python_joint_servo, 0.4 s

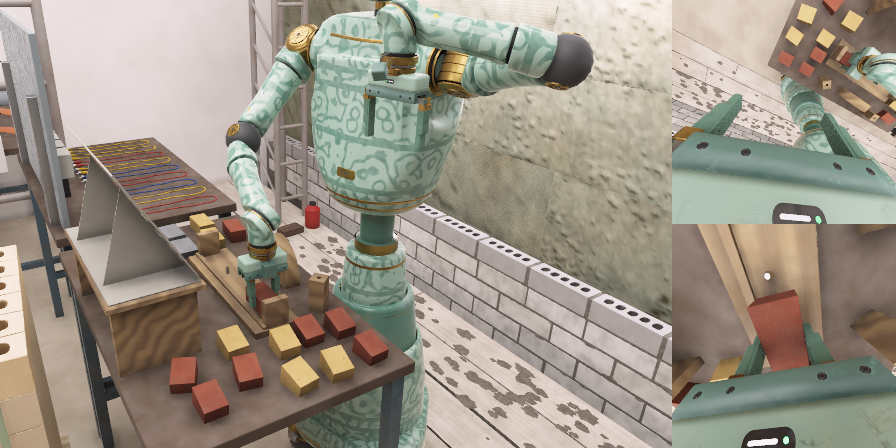R joints 49 8 -87 65 74 -82 12, 405 -31 53, 0 0 -100, -97 26 0, 50. L joints 117 65 -92 130 153 -122 108, 317 264 504, 0 0 -100, 0 -100 0, 110. Torso joints 472. Base. Camera 1200 895 800, -69 -60 -41, -67 75 2
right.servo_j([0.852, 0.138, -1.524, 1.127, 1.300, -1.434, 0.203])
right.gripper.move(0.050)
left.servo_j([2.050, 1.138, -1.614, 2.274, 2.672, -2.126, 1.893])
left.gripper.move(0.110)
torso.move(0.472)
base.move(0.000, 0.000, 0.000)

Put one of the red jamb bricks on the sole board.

right.servo_j([0.845, 0.107, -1.526, 1.071, 1.284, -1.413, 0.181])
right.gripper.move(0.042)
left.servo_j([2.050, 1.139, -1.613, 2.275, 2.672, -2.126, 1.893])
